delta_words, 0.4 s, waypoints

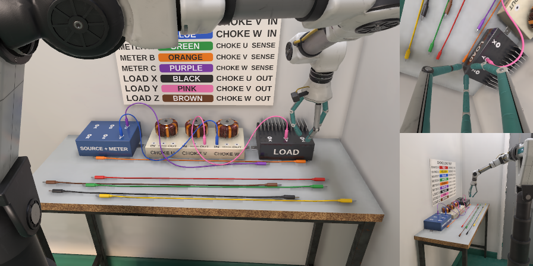R 323 496 839, 1 98 18, 5 -18 98, 26, tips 0 -19 199, 17 10 200, -17 9 200. Base. Camera 616, -2 50 87, 100 3 0

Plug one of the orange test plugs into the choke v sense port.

R right 17 down 52 tipaway 3 ccw 1t500500500i500500500m500500500 B500500500
